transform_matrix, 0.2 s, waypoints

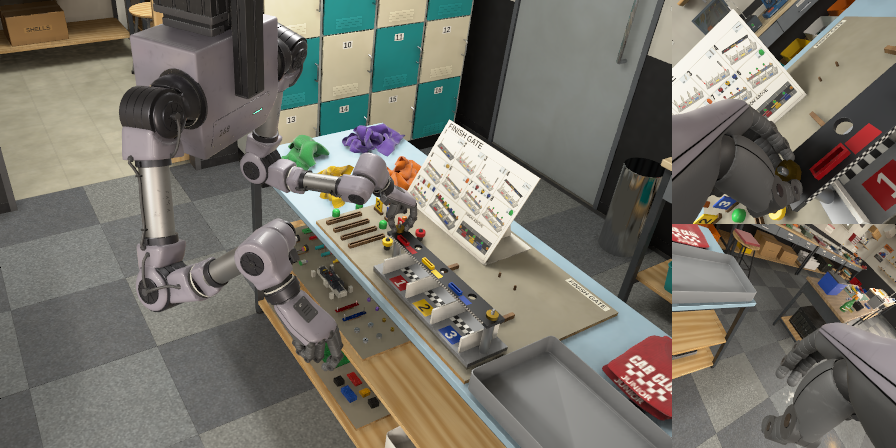R 481 -331 325, 0 0 -100, 100 0 0, 43, tips 15 18 124, 23 76 125, 5 76 125, -11 40 65, -27 38 59. L 349 349 163, -1 0 -100, -61 -80 1, 20, tips 16 -30 124, 22 -64 125, 5 -65 125, -11 -41 63, -27 -38 57. Base. Camera 907 -1070 1203, -39 73 -57, 87 50 4
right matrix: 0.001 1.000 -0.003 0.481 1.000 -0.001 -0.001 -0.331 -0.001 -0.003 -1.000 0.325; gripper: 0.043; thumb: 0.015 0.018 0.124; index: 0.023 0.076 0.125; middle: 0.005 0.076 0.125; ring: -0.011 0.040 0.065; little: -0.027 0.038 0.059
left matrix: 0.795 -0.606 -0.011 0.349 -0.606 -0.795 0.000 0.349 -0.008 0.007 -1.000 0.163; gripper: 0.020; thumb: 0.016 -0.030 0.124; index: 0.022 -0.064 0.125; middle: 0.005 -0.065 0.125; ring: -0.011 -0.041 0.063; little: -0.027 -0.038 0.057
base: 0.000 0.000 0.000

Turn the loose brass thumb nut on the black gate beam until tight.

right matrix: 0.001 1.000 -0.003 0.481 1.000 -0.001 -0.002 -0.331 -0.002 -0.003 -1.000 0.324; gripper: 0.042; ring: -0.012 0.040 0.065
left matrix: 0.418 -0.909 -0.001 0.349 -0.909 -0.418 0.001 0.350 -0.001 0.001 -1.000 0.164; gripper: 0.005; thumb: 0.018 -0.059 0.112; index: 0.021 -0.051 0.120; middle: 0.005 -0.049 0.118; ring: -0.011 -0.041 0.062; little: -0.027 -0.038 0.056
